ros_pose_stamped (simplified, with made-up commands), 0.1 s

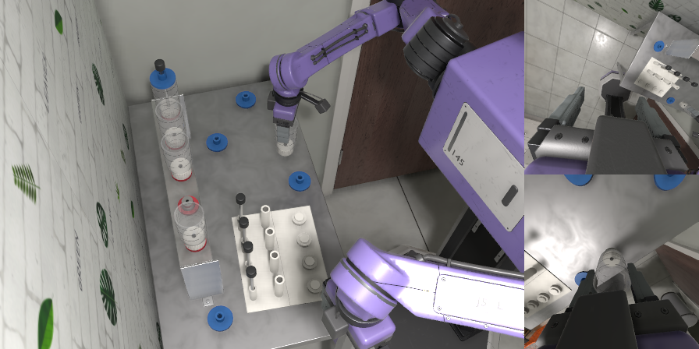R 278 -442 849, 0 0 -100, -65 -76 0, 57. L 494 143 1184, 0 0 -100, 0 -100 0, 94. Base. Camera 719 317 2020, -24 -48 -85, -90 44 0
right_pose: {position: {x: 0.2780, y: -0.4422, z: 0.8492}, orientation: {x: 0.938, y: -0.346, z: -0.001, w: 0.001}}
right_gripper: {position: 0.0568}
left_pose: {position: {x: 0.4935, y: 0.1432, z: 1.1835}, orientation: {x: -1.000, y: 0.000, z: 0.000, w: 0.000}}
left_gripper: {position: 0.0940}
base: {forward: 0.0000, left: 0.0000, turn_left: 0.000}

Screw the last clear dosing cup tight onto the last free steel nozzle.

right_pose: {position: {x: 0.2948, y: -0.4348, z: 0.8845}, orientation: {x: 0.950, y: -0.311, z: -0.002, w: 0.001}}
right_gripper: {position: 0.0544}
left_pose: {position: {x: 0.4936, y: 0.1433, z: 1.1837}, orientation: {x: -1.000, y: 0.000, z: 0.000, w: 0.000}}
base: {forward: 0.0002, left: 0.0000, turn_left: 0.000}
